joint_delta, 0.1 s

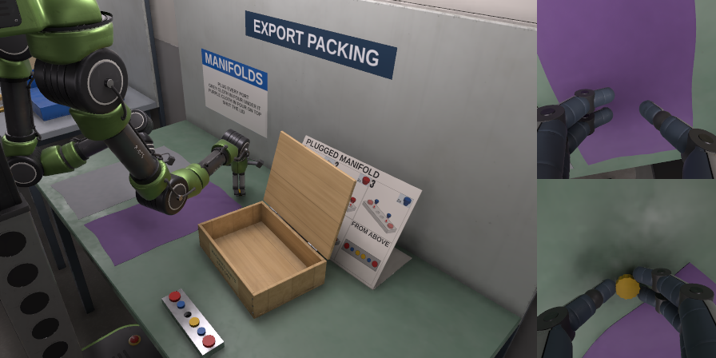R joints -20 18 75 18 -56 150, 603 -1 27, 2 -1 -100, -71 -71 0, 19, tips 0 -19 146, 12 15 147, -12 18 147. L joints -22 -18 128 41 -104 105, 295 59 106, 0 0 -100, -34 -94 0, 25, tips 0 22 146, 12 -20 146, -12 -21 146. Torso joints 693. Base. Camera -158 -1000 871, 56 63 -54, 75 -66 1

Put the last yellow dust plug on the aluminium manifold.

R480451605431506516483t500512496i500495497m500492497 L499499501500500500499t500500500i500500500m500499500 B500500500
